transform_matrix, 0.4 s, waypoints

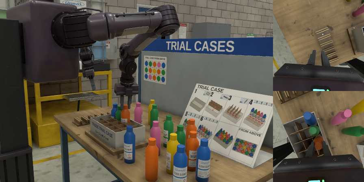R 425 -31 982, 8 19 -98, 92 -40 0, 25. L 488 357 1017, 17 -12 -98, -57 -82 0, 18. Base. Camera -332 -934 1290, 66 72 -19, 74 -68 1
right matrix: 0.389 0.917 0.082 0.425 0.898 -0.398 0.189 -0.031 0.206 0.000 -0.979 0.982; gripper: 0.025
left matrix: 0.806 -0.567 0.171 0.488 -0.555 -0.824 -0.116 0.357 0.206 -0.001 -0.978 1.017; gripper: 0.018
base: 0.000 0.000 0.000

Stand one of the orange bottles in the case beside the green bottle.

right matrix: 0.389 0.917 0.086 0.424 0.898 -0.399 0.188 -0.031 0.206 0.004 -0.978 0.967; gripper: 0.038
left matrix: 0.810 -0.561 0.171 0.487 -0.549 -0.828 -0.116 0.357 0.207 0.001 -0.978 1.017
